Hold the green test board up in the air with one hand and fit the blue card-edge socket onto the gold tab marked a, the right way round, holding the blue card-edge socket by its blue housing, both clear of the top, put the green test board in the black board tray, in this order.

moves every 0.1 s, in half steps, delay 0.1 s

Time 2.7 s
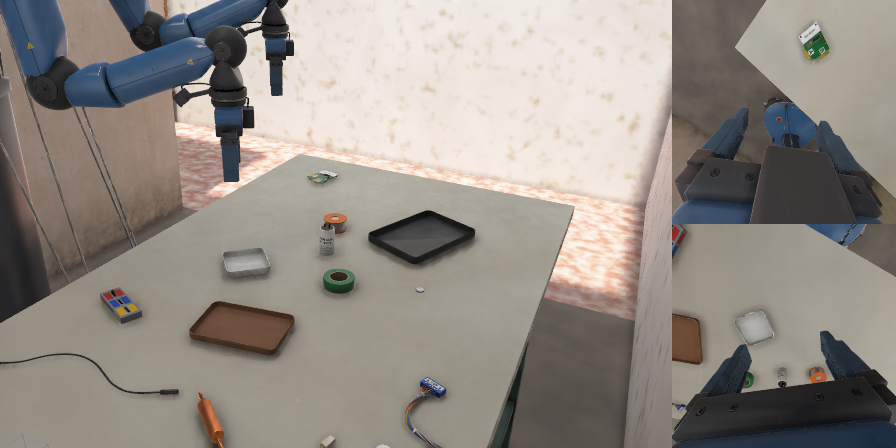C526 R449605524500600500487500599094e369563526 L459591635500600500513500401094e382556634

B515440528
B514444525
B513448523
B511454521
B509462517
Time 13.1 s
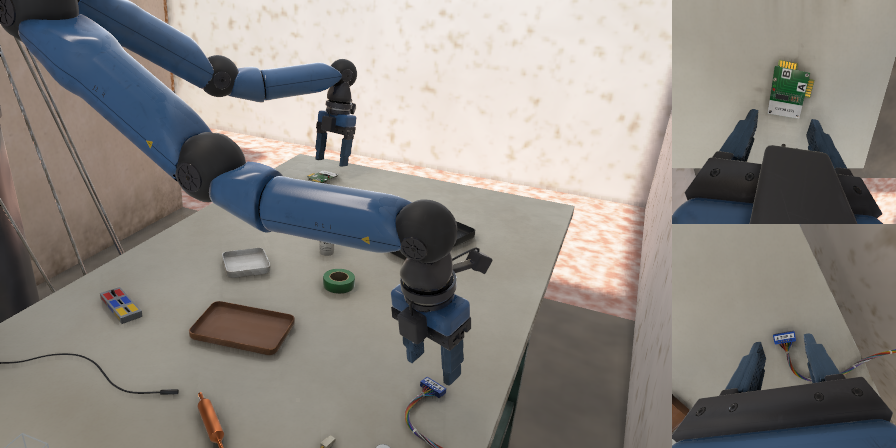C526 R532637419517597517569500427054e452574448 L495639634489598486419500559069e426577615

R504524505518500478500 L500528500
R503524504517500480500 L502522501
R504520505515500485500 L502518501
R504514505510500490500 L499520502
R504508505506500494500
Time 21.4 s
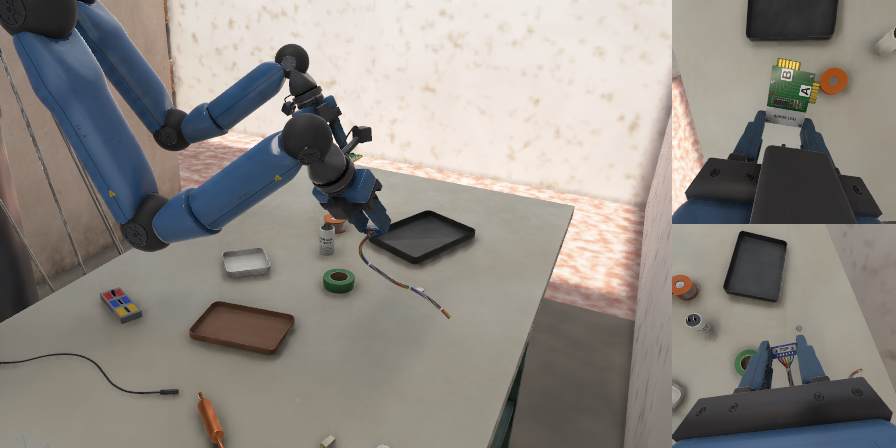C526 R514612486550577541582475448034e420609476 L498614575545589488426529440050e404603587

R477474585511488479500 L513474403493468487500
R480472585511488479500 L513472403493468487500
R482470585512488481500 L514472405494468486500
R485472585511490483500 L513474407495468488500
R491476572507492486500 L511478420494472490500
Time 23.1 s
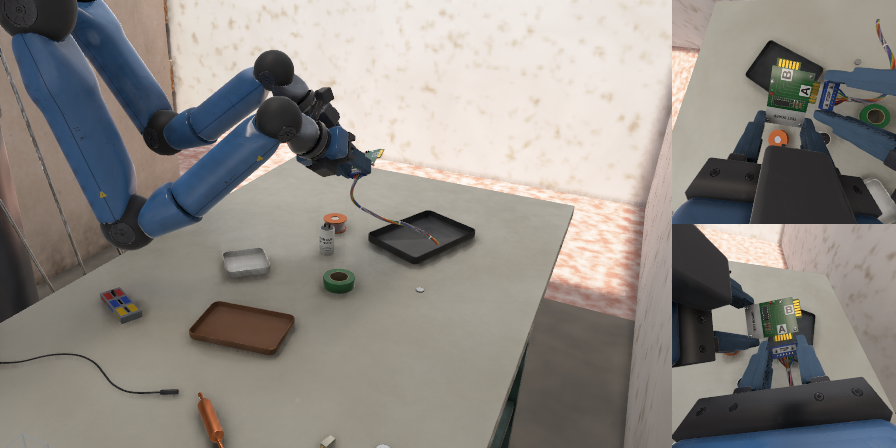C526 R508600521559557557580462454034e408613485 L504603536562579505466532412050e406597564

hold
R500500500
R504502502
R507502504502502501500
R506500506
R502498505
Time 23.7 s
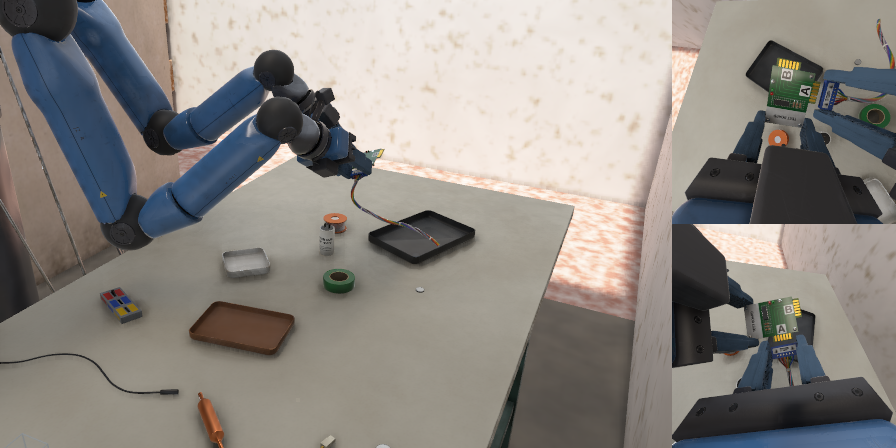C526 R509601521559556557580463454034e409613486 L504603536562579505466532412050e406597564

R502496505 L498500499
R502496505 L497500496
R502496505 L498500495500502500500
R501496507 L497500494
R502496510503498499500 L498500492499506502500
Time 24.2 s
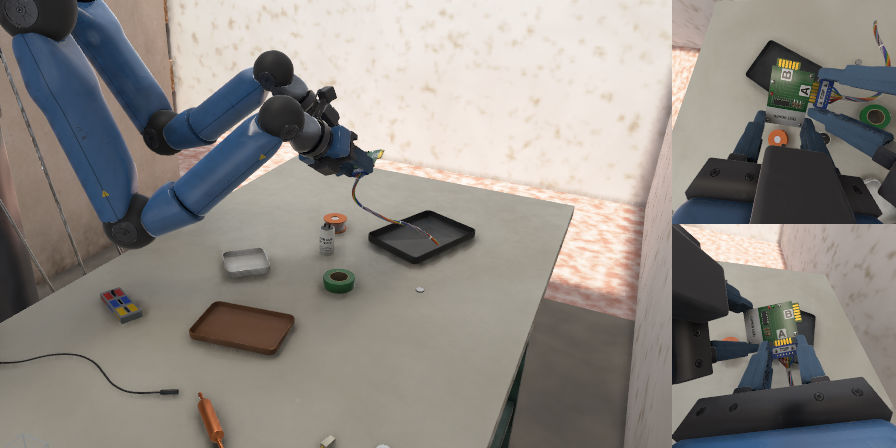C526 R510600522559557557580463453034e409613486 L504603536562578505466533412050e406597564

R501496512 L497502489
R501496514501496498500 L496502486
R501496516 L495502484499508502500
R501494519504494497500
R500494521 L494502481
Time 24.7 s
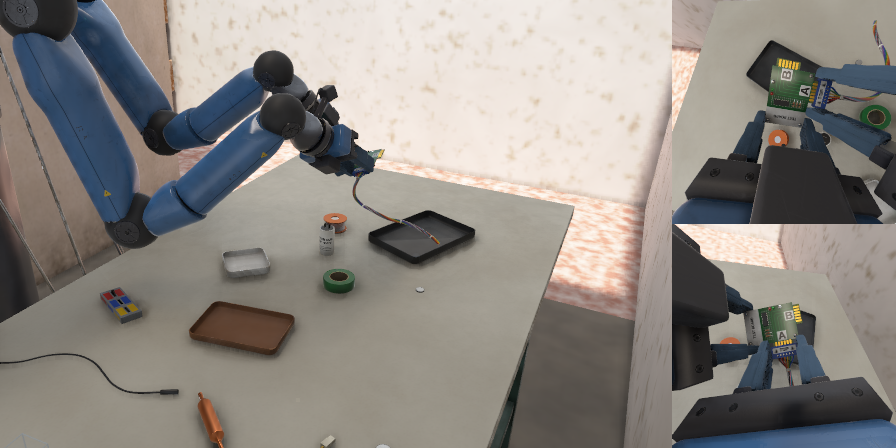C526 R510600523559557557580463454034e410613486 L504603536562578506466533412050e406597564

R500494521 L495502479498512504500
R501494519
R500494521 L495502479
R500496521505494498500
R500496521
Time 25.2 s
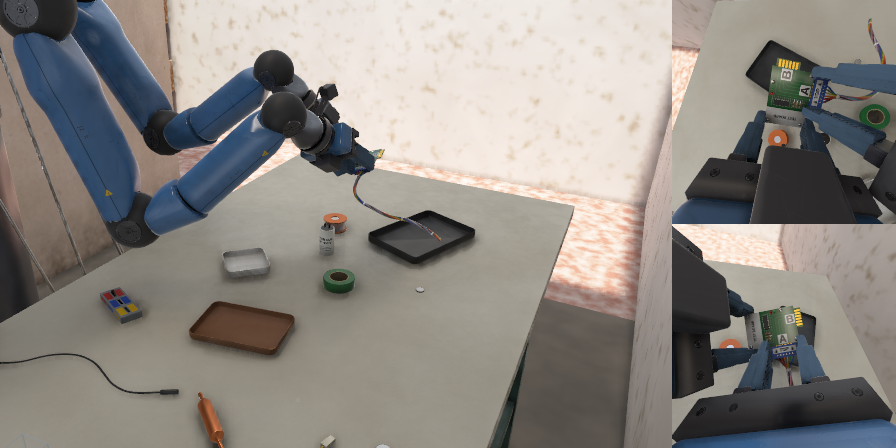C526 R510600524559557557581462454034e411613487 L504603536562579505466532412050e406597564

hold
hold
hold
R499496515503498499500 L496502482499510502500
R500496509500500500500 L496502486499508502500
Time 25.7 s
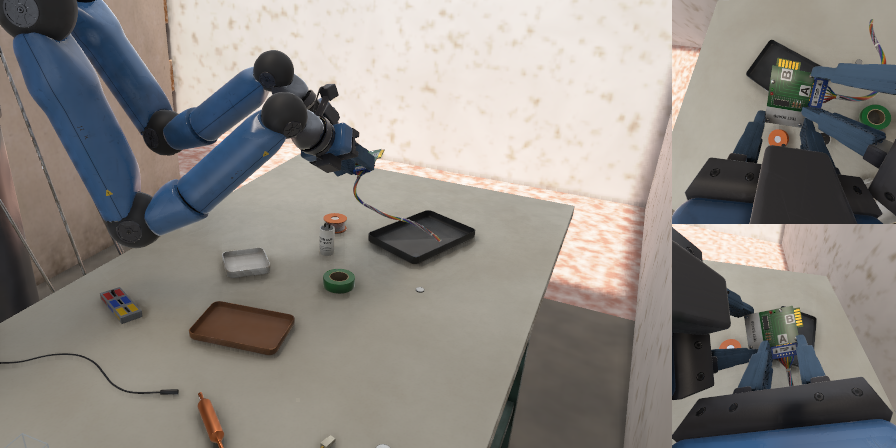C526 R510600524559557557581463454034e411613486 L504603536562579506467533412050e406597564

R499496506500500500500 L498500492499506502500
R501498503500500500500 L501500498500502500500
R500500500500500500500 L501498503500498500500
R497502496 L502498505
L501498503
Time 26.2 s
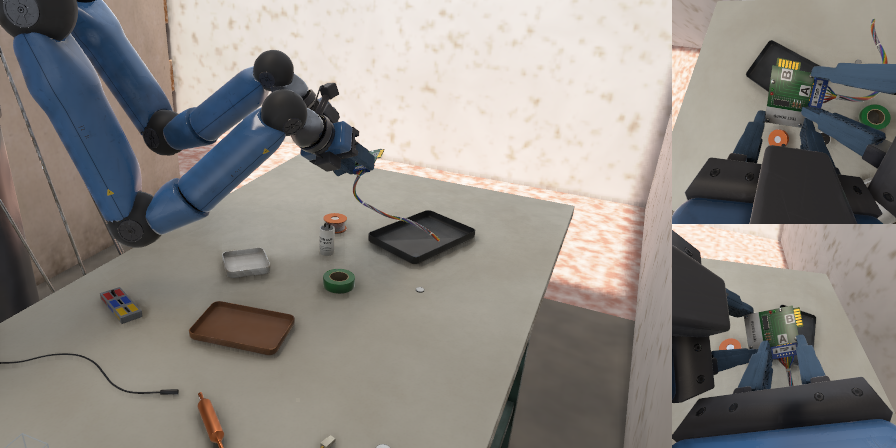C526 R510600524559558556581463454034e411613487 L504603536562579505466532412050e406597564

R499500497 L499500502
R500500500 L499500502501498498500
hold
L500498500500500500500
L500498500
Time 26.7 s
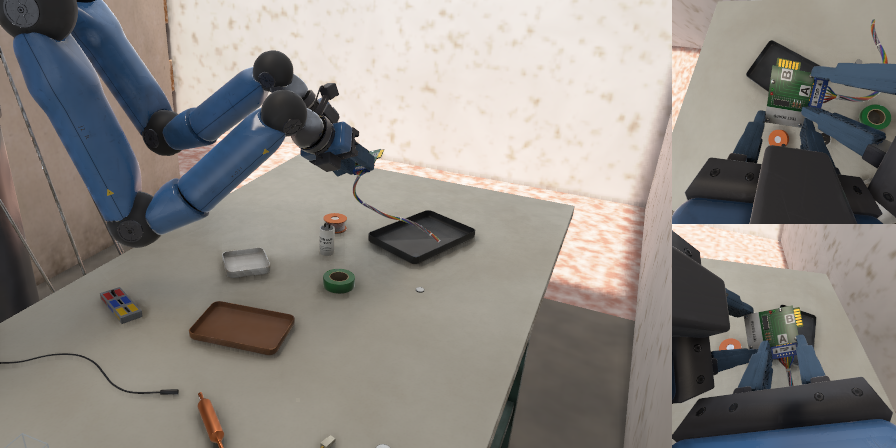C526 R510600524559558556581463454034e411613487 L504603536562578505466533412050e406598564

hold
hold
B501503497
B504510489
B508520477
R500500504498500499500 B512530464
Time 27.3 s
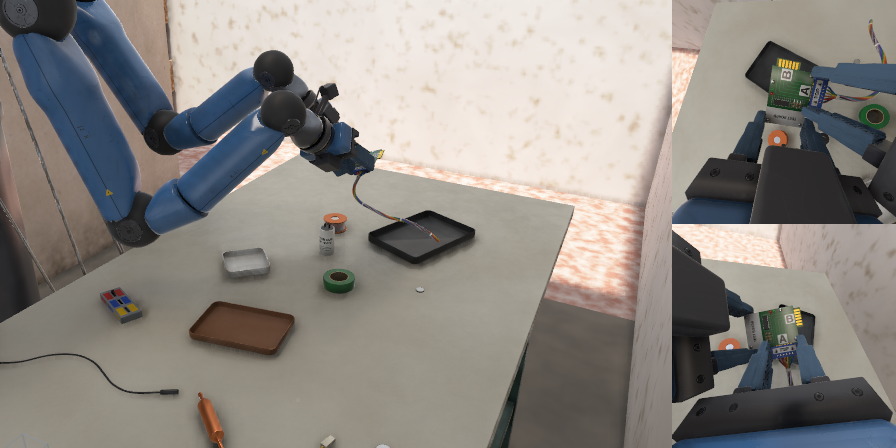C526 R510600523560558555580463452034e411613488 L504603535562578505465533412050e407597565

B515539454
B519547445
B522553437
B525556432
B526558429
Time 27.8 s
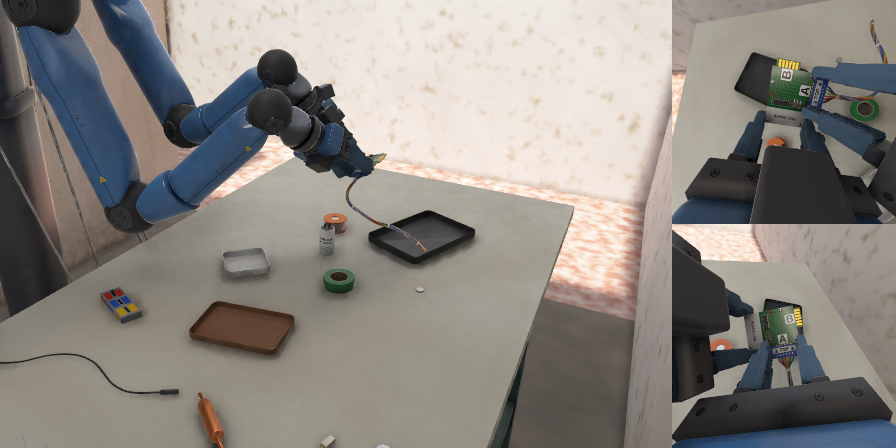C526 R509600518569558543569463438034e405613502 L506603531562578493449533420050e416597578

B526558429
B525557431
B523553435
B520548441
B517541450
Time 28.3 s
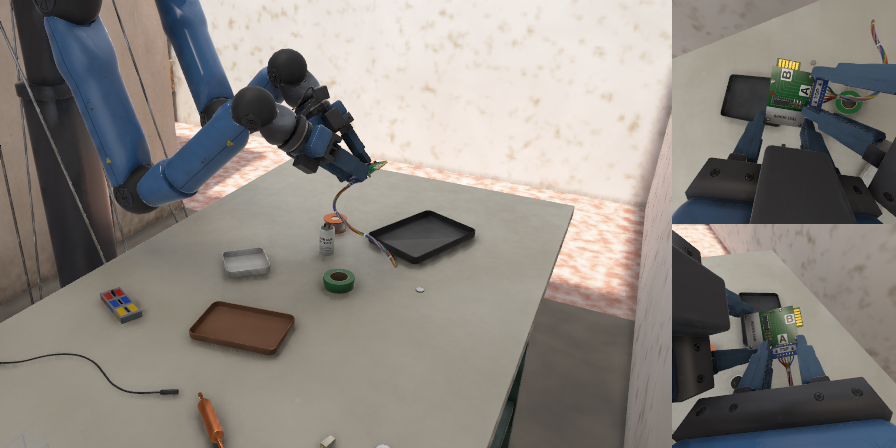C526 R508600510578558523550463422034e402613522 L507603524557578476430532437050e433597593

B513534460
B509524472
B505513483
hold
hold
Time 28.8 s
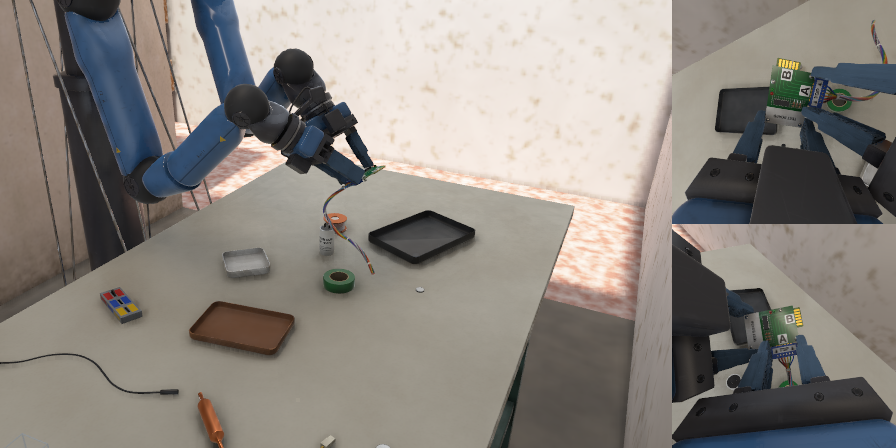C526 R506600507580558512539462416034e403613533 L508603521553578469422532447050e443597599

hold
hold
hold
hold
hold
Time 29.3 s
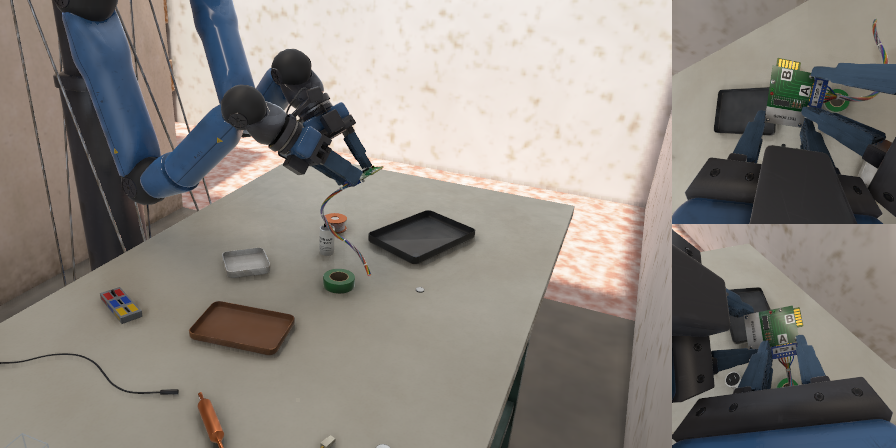C526 R505600506581558512539463416034e403613533 L507603520554578469422533447050e443597599

hold
hold
R500500500500500500500
hold
hold
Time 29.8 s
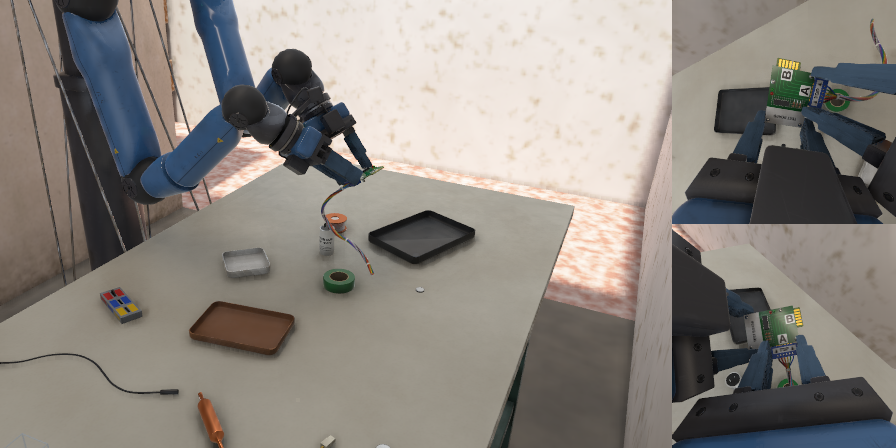C526 R505600506581558512539463416034e403613533 L507603520554579469422533447050e443597599

hold
R498498499500500500510
R498498499500500500508
hold
hold
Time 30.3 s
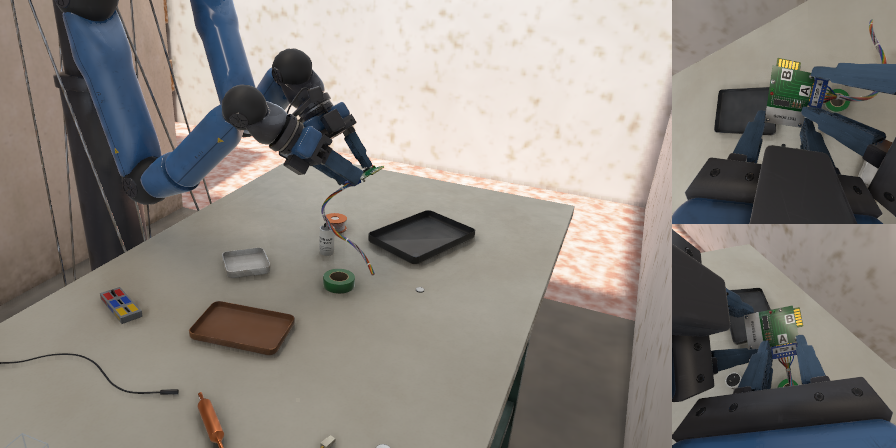C526 R505600506581558512539463416034e403613533 L507603520554579469422533447050e443597599

hold
hold
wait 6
R497500501
R490498497 L506500506501500503500
R479494493 L518500514501496507500
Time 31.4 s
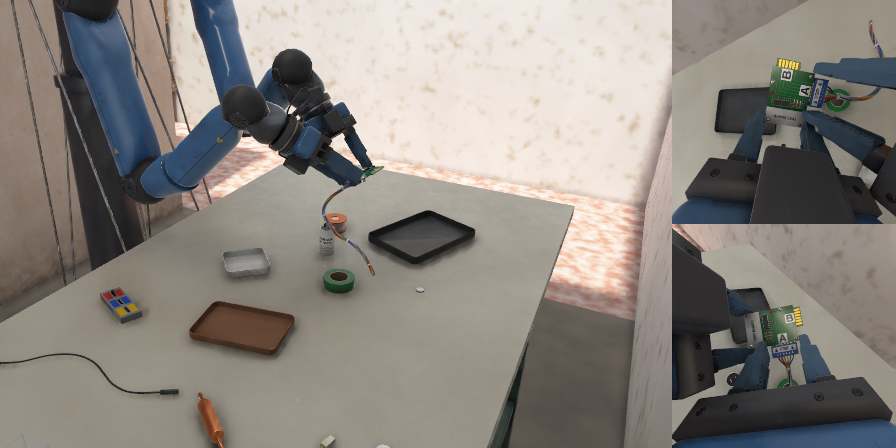C526 R505600506581558512539463416042e403613533 L507603520553579469422532447050e443597599

R467488489 L537500529501492514500
R457486486500500500518 L552502543504490522500
R457486484 L561500551505488525500
R458488485 L565500553505486525500
R470490489 L567500553505486525500
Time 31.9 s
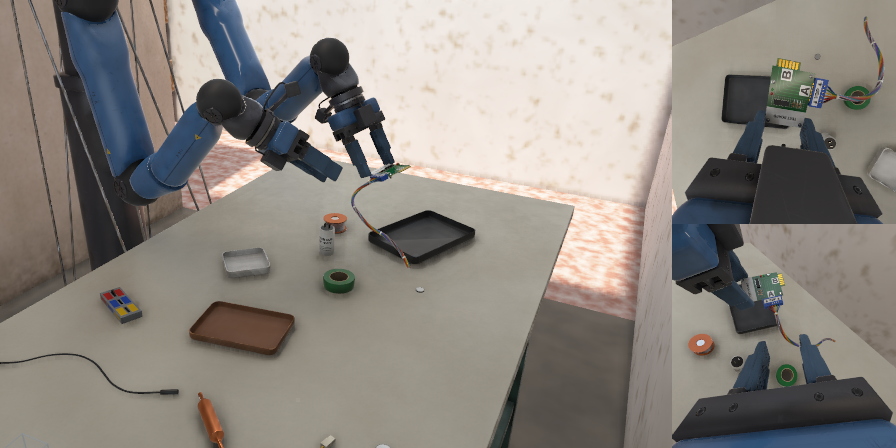C526 R495597502581558512539463416043e399614533 L520604530541588476422520441050e453593599

R483494493 L567502553504486527500
L567504553504486527500
L565506553505488525500
L554522542505490521500
R499498502 L541544533503492515500
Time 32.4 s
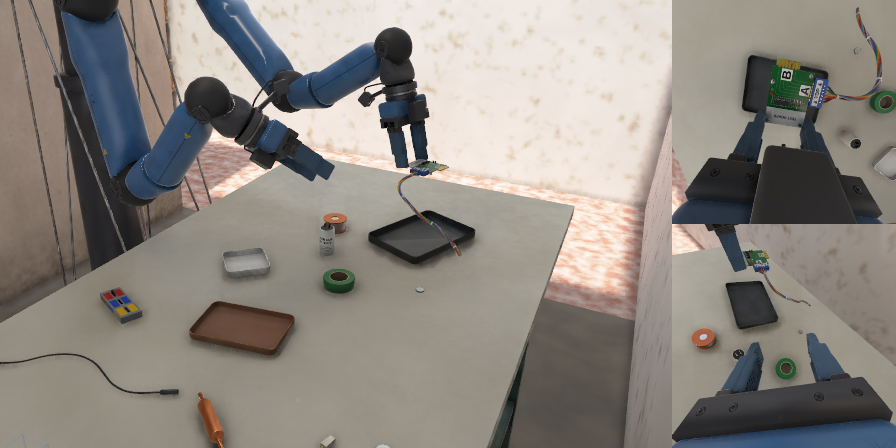C526 R491596501581558512539463416060e397614532 L539606545520597484427504432050e470582601

L524564519502494510500
L508576506
L502582501
L500584500
L499578502
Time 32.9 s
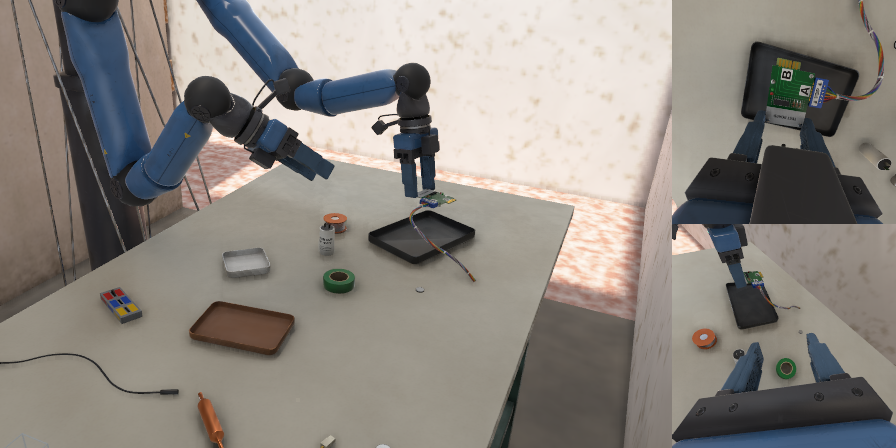C526 R491596501581558512539463416060e397614532 L543626548514598486429500429050e473582604

L499568502
L500552500
L500534500
L498524499
L500522500
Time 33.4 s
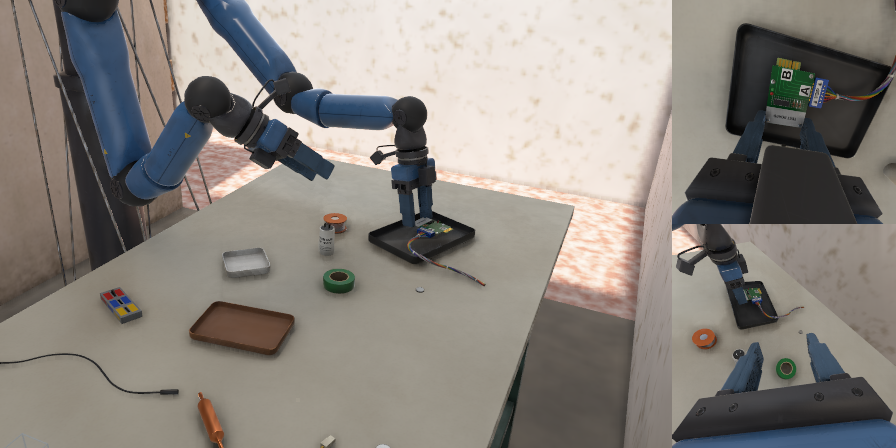C526 R491596501581558512539463416060e397614532 L543641548514598486429500429050e472584605

L499516502
L500508500
L500506500
hold
hold
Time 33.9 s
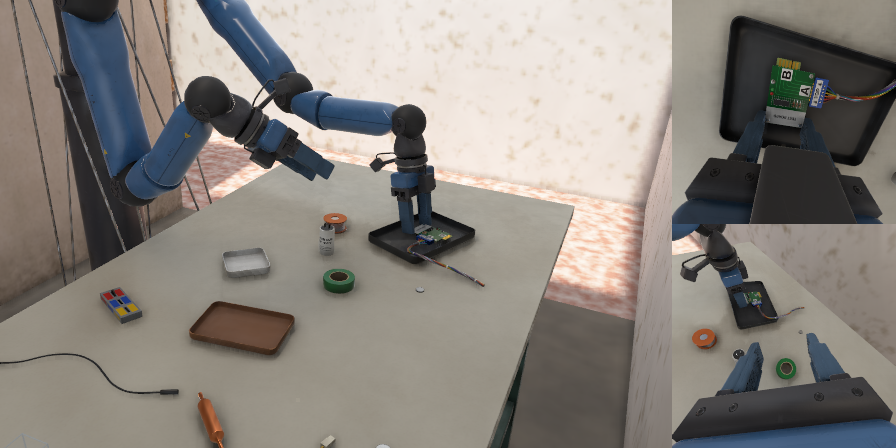C526 R491596501581558512539463416060e397614532 L543645548514598486429500429050e472584605

L500498500500500500511
hold
hold
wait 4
L499498502
L499496502
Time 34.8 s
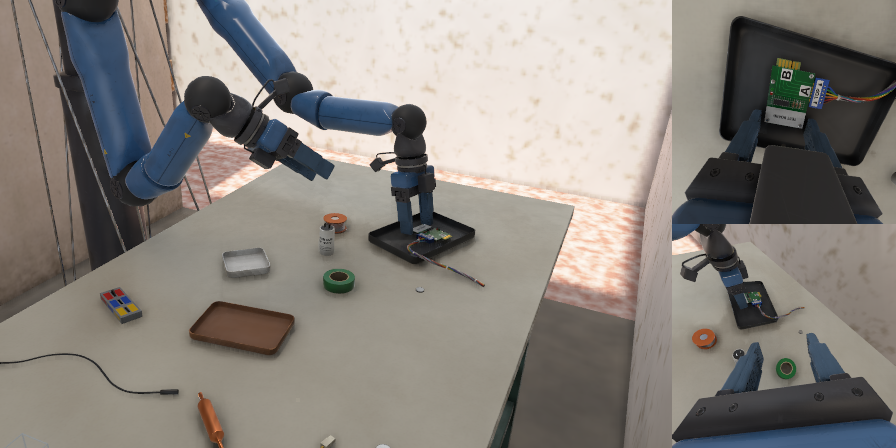C526 R491596501581558512539463416060e397614532 L543644548514598486429500429061e472584605

L500484500
L498470499
L496458503
L492452507
L489448512
